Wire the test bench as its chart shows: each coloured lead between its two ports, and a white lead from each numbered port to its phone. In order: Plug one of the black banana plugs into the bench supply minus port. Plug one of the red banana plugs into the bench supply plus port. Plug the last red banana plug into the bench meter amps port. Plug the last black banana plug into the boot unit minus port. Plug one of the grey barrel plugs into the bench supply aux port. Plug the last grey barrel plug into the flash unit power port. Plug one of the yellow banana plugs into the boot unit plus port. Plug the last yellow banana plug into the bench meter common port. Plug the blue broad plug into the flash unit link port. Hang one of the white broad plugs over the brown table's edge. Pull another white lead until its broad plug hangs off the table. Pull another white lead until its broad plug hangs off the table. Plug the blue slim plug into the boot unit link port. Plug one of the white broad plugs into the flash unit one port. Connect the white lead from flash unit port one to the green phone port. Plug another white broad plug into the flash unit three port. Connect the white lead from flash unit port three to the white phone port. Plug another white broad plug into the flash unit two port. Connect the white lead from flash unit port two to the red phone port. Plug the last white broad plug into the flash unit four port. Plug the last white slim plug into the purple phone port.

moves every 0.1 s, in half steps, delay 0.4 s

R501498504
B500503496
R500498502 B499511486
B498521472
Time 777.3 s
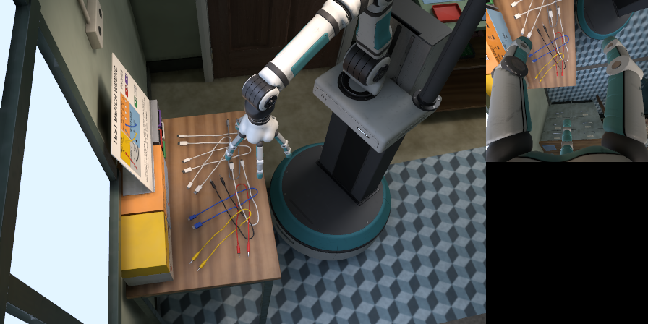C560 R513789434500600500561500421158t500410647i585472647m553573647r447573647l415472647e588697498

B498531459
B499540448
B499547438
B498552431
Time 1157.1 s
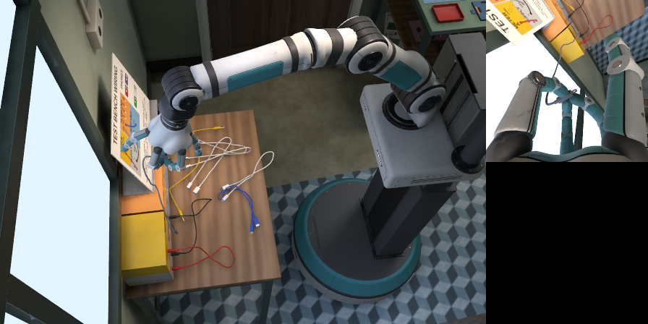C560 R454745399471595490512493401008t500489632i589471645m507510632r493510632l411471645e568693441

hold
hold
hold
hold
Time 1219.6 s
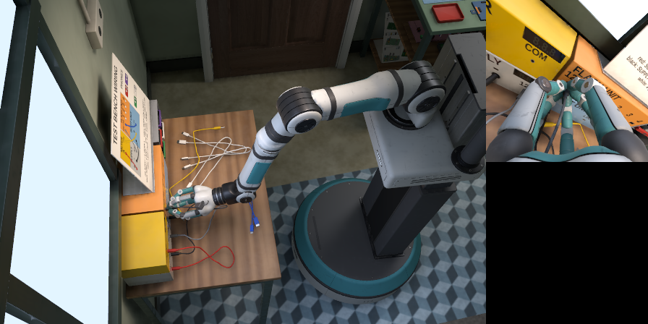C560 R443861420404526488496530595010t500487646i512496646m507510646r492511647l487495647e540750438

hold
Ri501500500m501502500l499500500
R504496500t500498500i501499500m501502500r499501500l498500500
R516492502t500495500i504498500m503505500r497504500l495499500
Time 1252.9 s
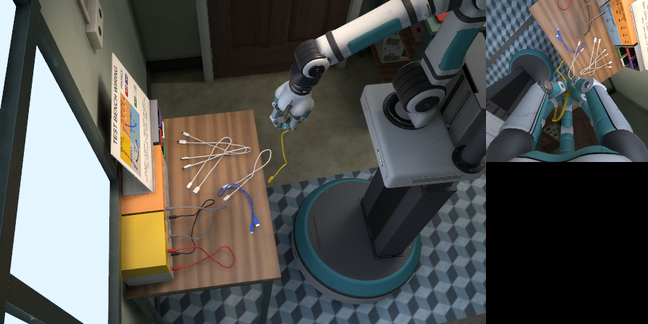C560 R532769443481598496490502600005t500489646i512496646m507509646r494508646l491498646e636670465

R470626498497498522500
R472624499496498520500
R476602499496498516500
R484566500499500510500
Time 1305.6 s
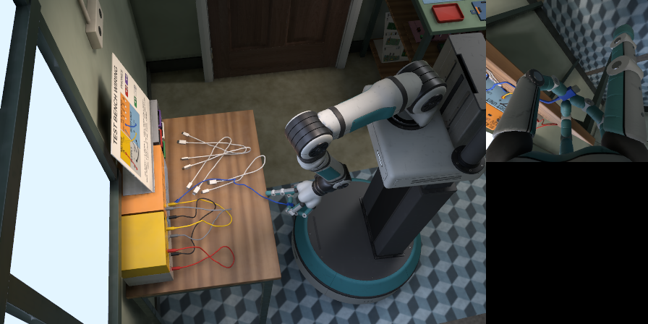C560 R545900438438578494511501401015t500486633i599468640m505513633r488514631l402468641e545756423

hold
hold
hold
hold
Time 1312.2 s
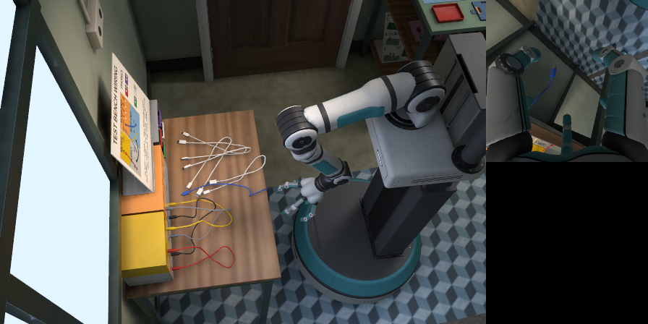C560 R549916451444583495491488401127t500427647i567478647m542557647r458558647l431478647e539774445

R498500504t500508500i489504500m493491500r507491500l510504500
Rt500508500i489504500m493490500r507490500l511504500
Rt500508500i489504500m493490500r507490500l511504500
Rt500509500i488504500m493490500r507490500l511504500
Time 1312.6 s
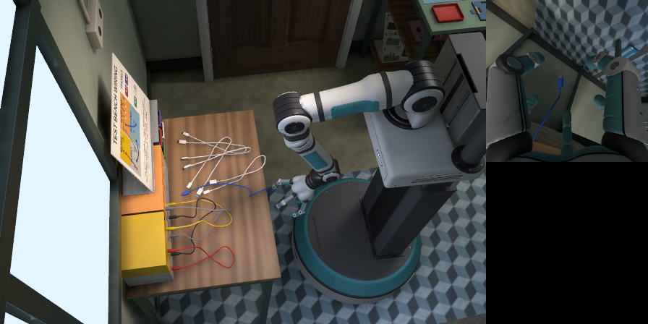C560 R544921454445583494485483403105t500435647i554482647m534547647r466547647l443481647e538775455

Rt500510500i488504500m493490500r507490500l511504500
Rt500511500i489503500m493490500r507490500l512504500
Rt500511500i495502500m497496500r503495500l511503500
Rt500511500i496501500m497496500r503496500l506501500
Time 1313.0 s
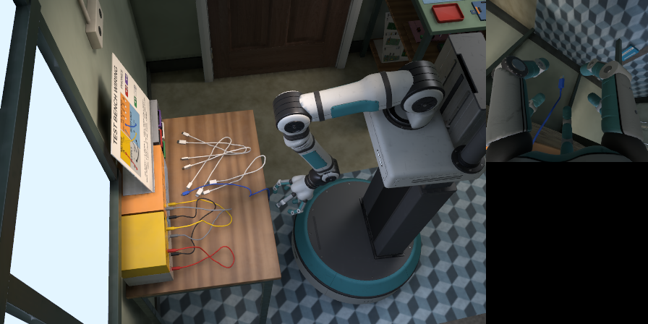C560 R544920455445583494485483403080t500445647i542487647m526536647r474536647l455486647e538775455

Rt500511500l504501500
Rt500502499i495501498m497496498r503496498l505502498
Rt500508497i487504495m492489495r508488495l514505495
R500500502500496502500t500502500i497501500m499498500r502498500l503501500
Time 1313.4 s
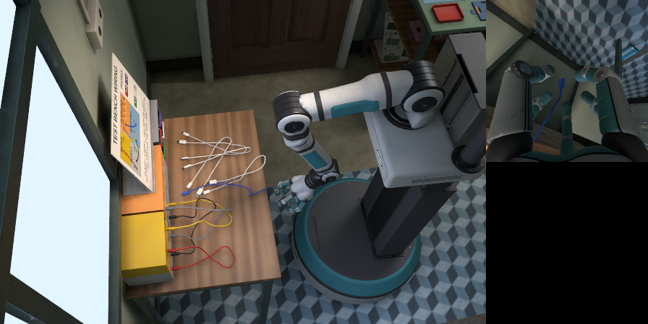C560 R544920454445583494485483403059t500457647i533490647m520528647r479528647l466489647e538775455

R494500501502488502500t500506501i499501501m499498501r501498501l501500501
R486500502504472502500t500501501
R473500505509448507500t500504500i501500501m500500501
R465502508513432512500t500502499i498501499m499498499r501498499l502501499
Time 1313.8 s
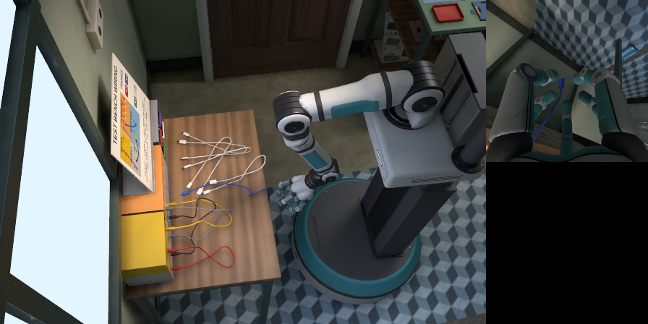C560 R544920454445583494485483403043t500466645i525492644m516522644r484521644l475492645e538775455

R463502507516428518500t500507498i490503496m494492496r506492496l510503496
R469500506516434520500t500501500i500499500m500500501r500500501l500500501
R481500504510454513500i499500500m499500500r501500500l501500500
R490500503505474509500t500505498i494502497m496495497r504495497l506502497
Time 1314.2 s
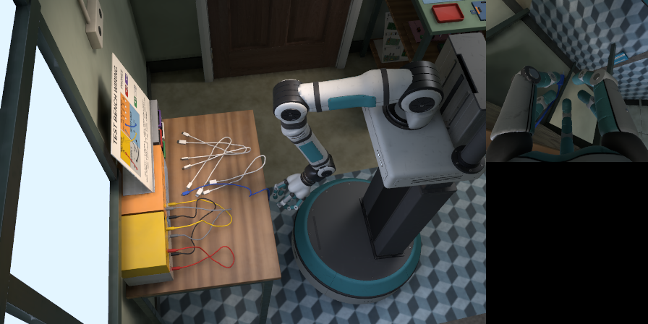C560 R540921454445581482514488402041t500469646i527492646m516522646r484522646l474491646e538775465

R496498501501488504500t500500501i503499501m502503501r498503501l497499501
R500498500t500500501i504499502
hold
hold
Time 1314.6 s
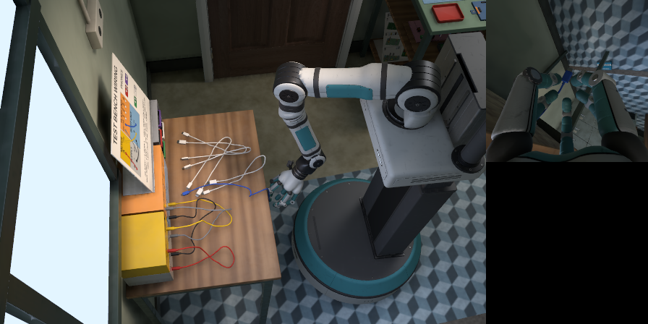C560 R534921455446578467553501415036t500472646i523492645m514520646r486520645l477492646e540775481

hold
R500508502502504500500
R498518502502506500500
R494524497500506498500
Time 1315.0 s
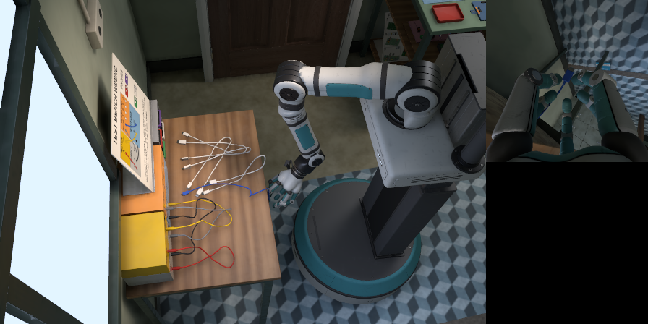C560 R533921455446577466556502417039t500473646i525492646m516522646r484522646l475492646e540775483

R489524495500504498500
R485522490
R480516485
R482512486
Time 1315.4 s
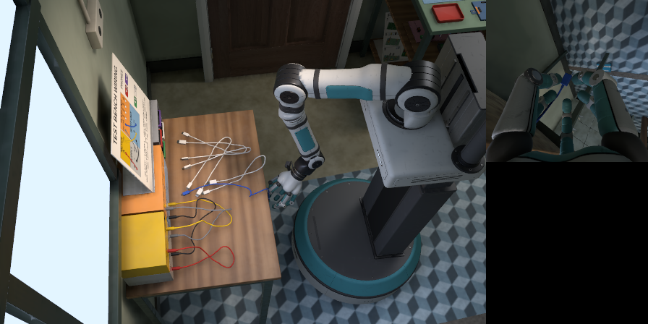C560 R532925455446578468553502415039t500472646i526492647m516523647r484522646l474491647e540778481

R487508488
R495504493
hold
hold
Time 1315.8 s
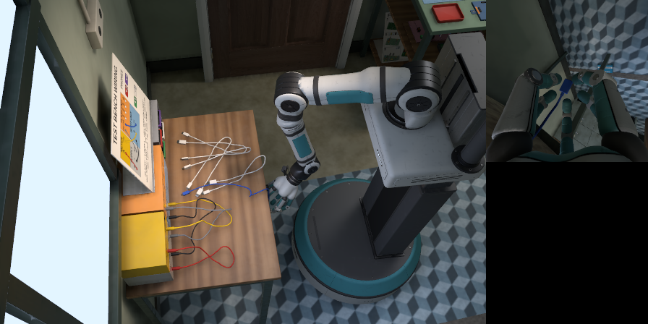C560 R528929452446578468553502415039t500472646i526492647m516523647r484522646l474491647e540781475

R500498502
hold
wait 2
R500498504t500503500i496501500m498497500r502497500l503501500
R499496508t500505500i495502500m497496500r503496500l505502500
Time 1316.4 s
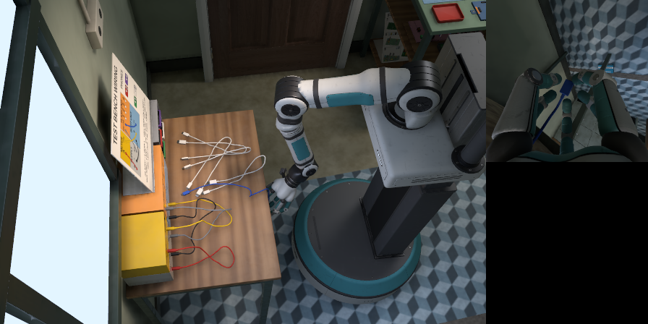C560 R527930451446578469552502415039t500472646i526492647m516523647r484522646l474491647e540782474

Rm497496500
Rt500505500i495502500m497496500r503496500l505502500
Rt500505500i495502500m497496500r503496500l505502500
Rt500505500i495501500m497496500r503496500l505502500
Rt500505500i494502500m497495500r503496500l505502500
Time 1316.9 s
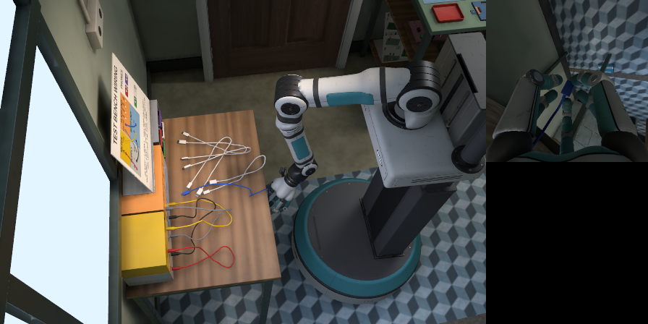C560 R527930452446578469553502415033t500476647i523493647m514520647r486520647l477492647e540781475

Rt500505500i494502500m497495500r503496500l505502500
Rt500505500i494502500m497495500r503496500l506502500
Rt500505500i499500499m500499499r500499500l501500499
Rt500505500m500500499r500500499
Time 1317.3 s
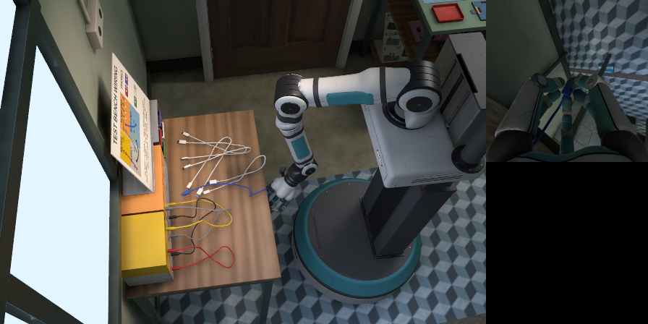C560 R527930452446578469553502415022t500482647i518494647m511516647r489516647l482494647e540781475

Rt500505500
Rt500505500
Rt500502499i493502497m496495498r503496498l505502498
Rt500506496i486505493m492489494r508489494l513504494
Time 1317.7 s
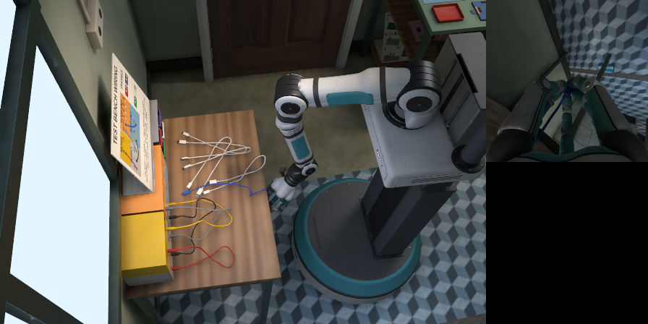C560 R527930452446578469552502415016t500487647i516494649m510514648r490514648l484494648e540781475

Rt500510492i480507488m488484489r512484489l519506489
Rt500511492i479507487m489484488r511484489l519507488
Rr510486490
Rl517508489
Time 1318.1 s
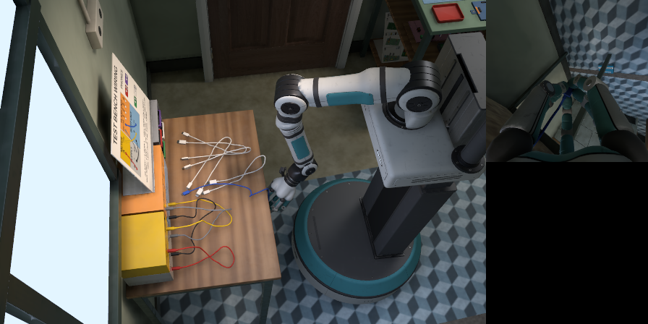C560 R527930452446578469552502415013t500491647i516495648m510514647r490514647l484495647e540781475

Rr510486490l517507489
R502500500t500508495i483506489m491488491r508488492l514506491
R502512500t500506496i486505491m492490493r507490493l512505493
R500524500
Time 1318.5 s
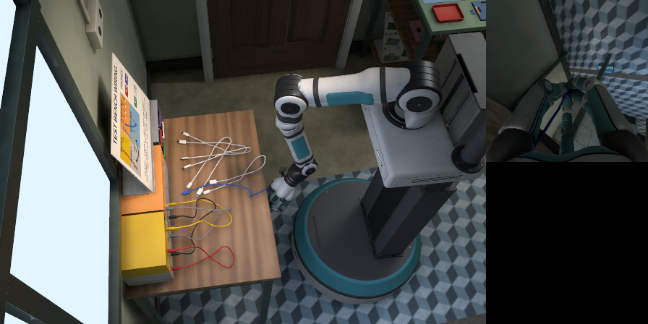C560 R527930452446578469552502415009t500492645i515495648m509512646r491512646l486494646e540781475

R500528502
R502526500m493490494r507491494
R502516500t500503498i490504493m495493495r504494496l508505495
Rt500495500i498501497m499500499r500500499l500502499
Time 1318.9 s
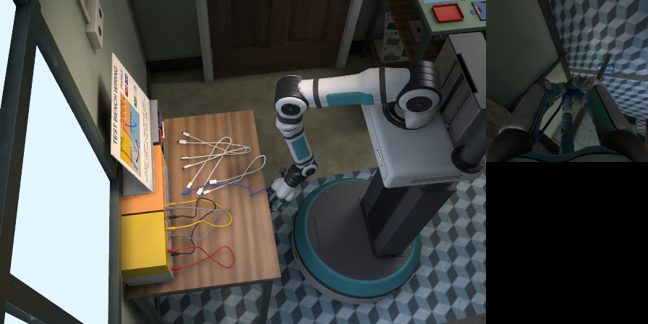C560 R527932452446578469553502415010t500491645i515494648m509512646r492512645l486493646e540782475

Rt500489502i504500499m502504501r497504501l495501501
Rt500489502i504500499m503504501r497505501l495501500
Rt500491502i505500500m503504501r497504501l495501500
Rt500497500i503499500l498500500
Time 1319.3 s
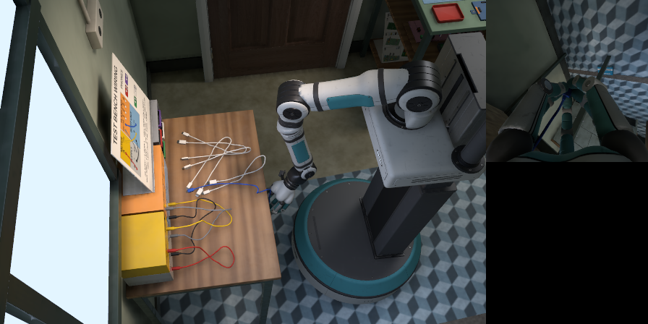C560 R527936452446578468553502415010t500491645i515494647m509512646r491512646l486493646e542788475

Ri501499500m500501500r499501500
Rt500501500
R500498502500490498500
R500498502501478494500
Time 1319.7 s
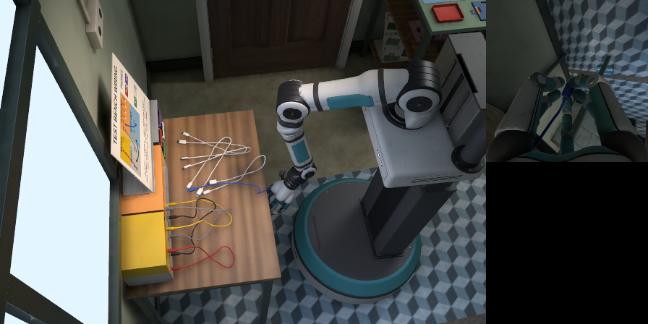C560 R527936452446578469552502415026t500479647i520494646m512517647r488517647l480494646e542788475

R498498504501472494500
R498498504501472494500
R500498504501472492500
R500498502501472492500
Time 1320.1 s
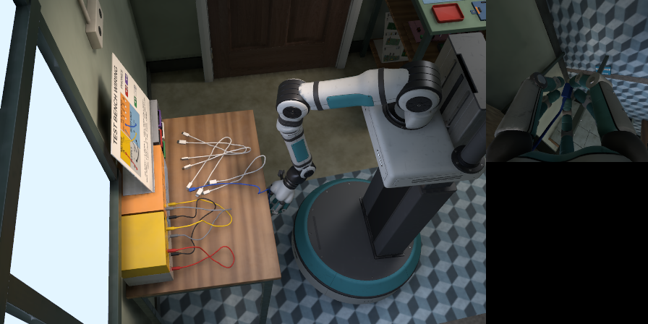C560 R527936452449579466557502418026t500480647i520493646m512517647r488517646l480494646e542787476

R498498502501472492500
R498498502501472492500
R498498504501472494500
R500500502501474494500
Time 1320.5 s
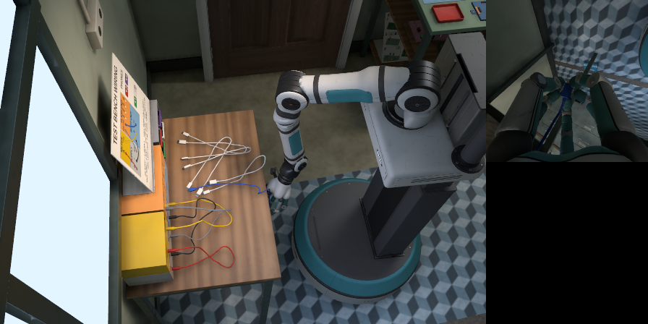C560 R527936452461581457573499432026t500480647i520493646m512517647r488517646l480494646e542784481

R498500502500484496500
R500498500
hold
hold
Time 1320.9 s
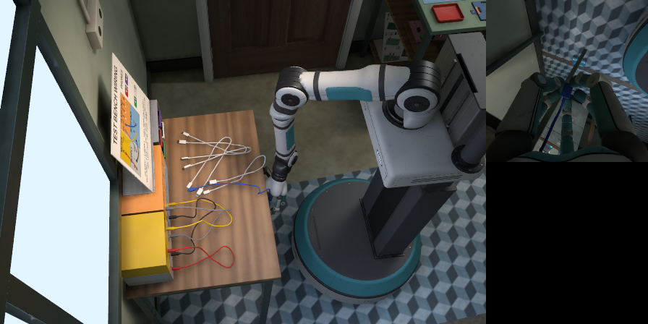C560 R527937452476584451587495450026t500480647i520493646m512517647r488517646l480494646e542782483

hold
hold
R502496500503490506500
R502496500506478513500
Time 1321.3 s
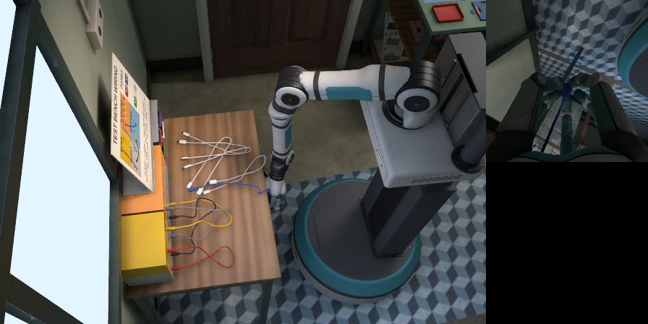C560 R527936452478584450588494452026t500480647i520493646m512517647r488517646l480494646e542782483

R502496500506474517500
R502494500506474517500
R502494500508476517500
R500496498506476515500
R502498498503486508500
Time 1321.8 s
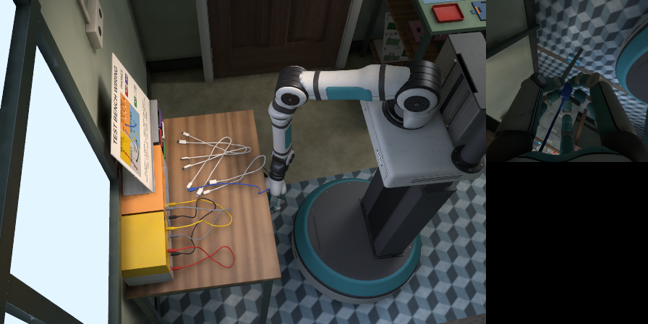C560 R527936452478584450591500459026t500480647i520493646m512517647r488517646l480494646e542782483

hold
hold
R502498500500500500500
hold
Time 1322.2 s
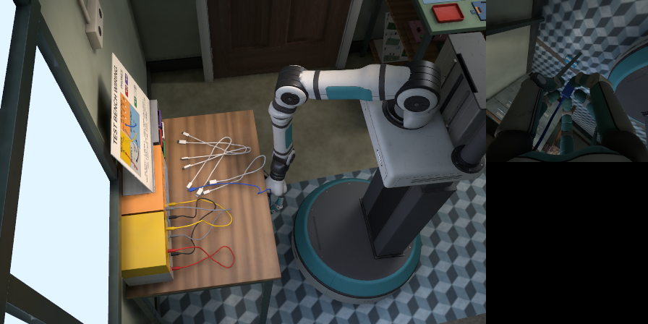C560 R527935452478584450597514479026t500480647i520493646m512517647r488517646l480494646e542781483

hold
hold
Rt500502500i499501500m499498500r501499500l501500500
R502496500t500505500i496502500m497496500r503496500l505501500
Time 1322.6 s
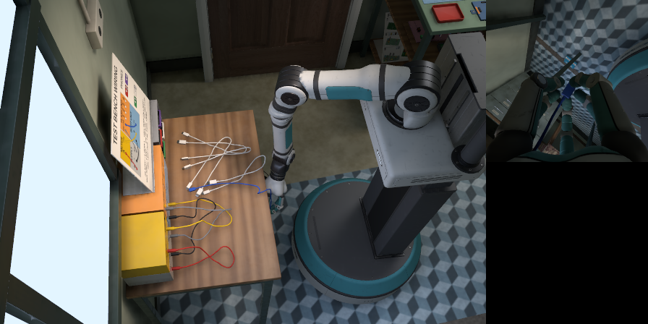C560 R527935452477584450597514479026t500480647i520493646m512517647r488517646l480494646e542781483

Rt500505500
Rt500506500i496501500m497496500r503496500l505501500
Rt500506500i495501500m497495500r503496500l501500500
Rt500506500m500499500r503496500
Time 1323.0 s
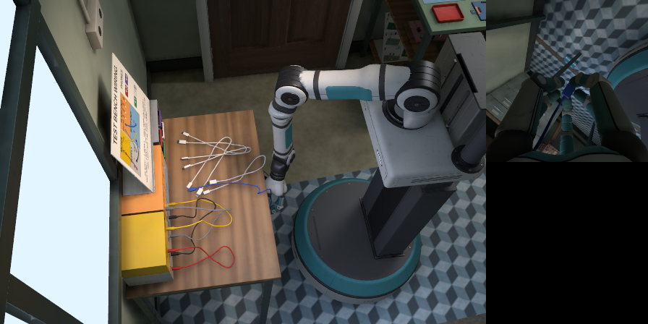C560 R527935452477584450597514479023t500481647i519494646m511516647r488516647l481494647e542781483

Rt500500499i495502500r501499500
Ri495502500r500500499
Ri495502500
Rt500504499i497501498m497496498r503496498l504502498
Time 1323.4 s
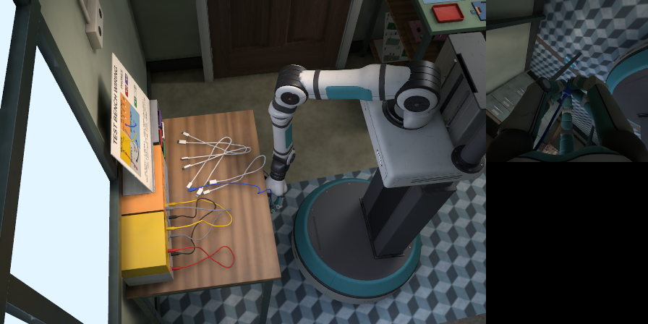C560 R527935452477584450597514479014t500487648i514495647m510513648r491513647l484494647e542781483

Rt500509496i491503493m492490494r508490494l511504494
Rt500513494i485505489m489485490r511484490l517506490
Rt500513492i483505488m488484488r511484488l518506489
Rt500512493i484505489
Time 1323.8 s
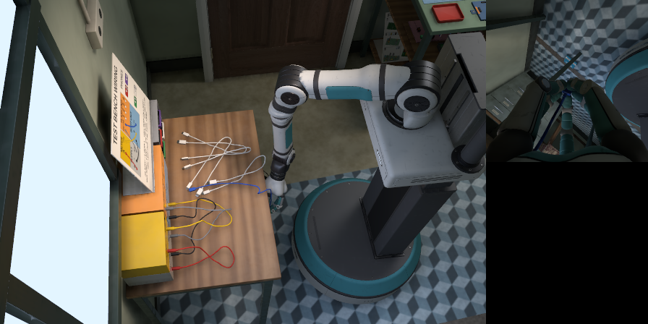C560 R527935452477584450597514479015t500487646i511496648m510513647r491513647l484495647e542781483

hold
hold
hold
hold
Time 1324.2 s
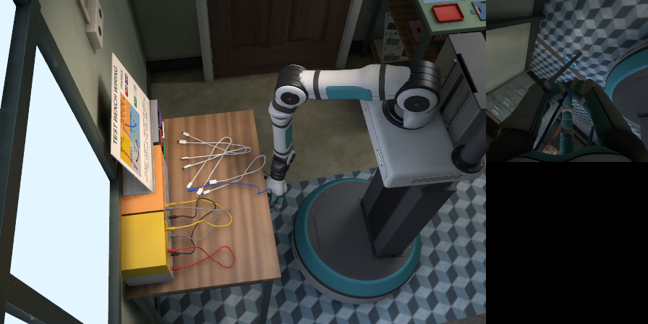C560 R527935452477584450597514479008t500490646i510497646m509511646r493510646l486495646e542781483

hold
hold
hold
hold
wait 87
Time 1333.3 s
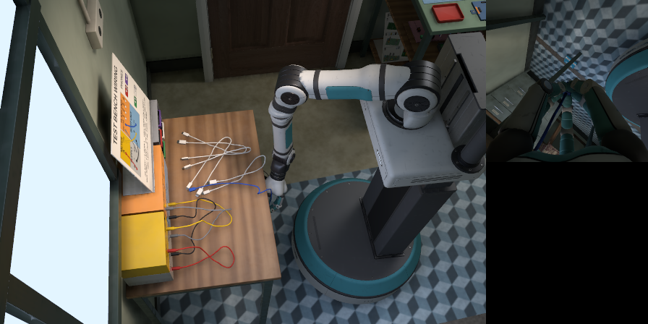C560 R527935452477584450597514479008t500490646i510497646m509511646r493510646l486494646e542781483

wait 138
R512488501
R524472503
R540448505500502498500
R550422504501508494500
R538398503502520482500
R518382500502534470500
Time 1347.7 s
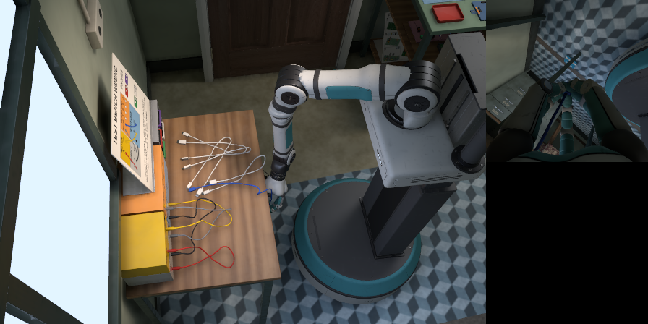C560 R528934452477584450597514479008t500490646i510497646m509511646r493510645l486494646e541780484

R504374499504542466500
R498372498506548468500
R492376497511552475500
R488382497516556482500
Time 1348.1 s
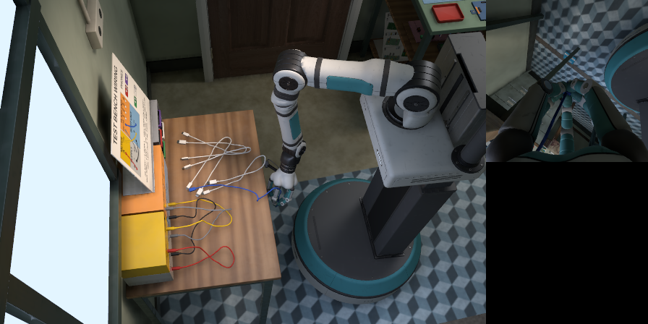C560 R536918453479586453596508472008t500490646i510497646m509511646r493510645l486494646e539764486

R480402496518556488500
R472422497519556492500
R468440498517558494500
R468450498513560496500
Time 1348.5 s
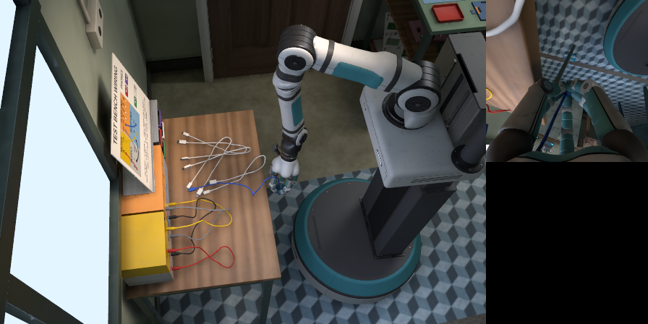C560 R536888454483593467576491436008t500490646i510497646m509511646r493510645l486494646e543725473

R464450500506568497500
R458444501497582496500
R458442501488590497500
R461448503486584496500
